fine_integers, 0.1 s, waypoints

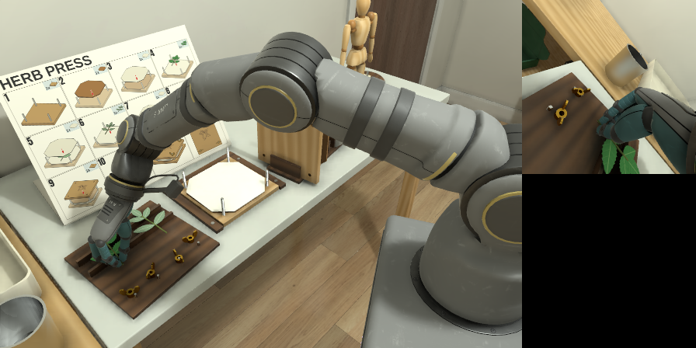R 596 42 31, 0 0 -100, 33 95 0, 0, tips 13 34 104, 17 46 105, 3 44 106. Base. Camera 186 409 586, 29 -74 -61, -94 -34 -2
59588,4192,3061,-5175,-30975,4,0,1315,3371,10449,1735,4620,10500,293,4390,10576,0,0,0

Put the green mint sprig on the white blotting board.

59353,3884,4274,-5204,-30953,-8,0,1316,3955,10230,1710,4281,10359,327,4183,10413,5,32,9
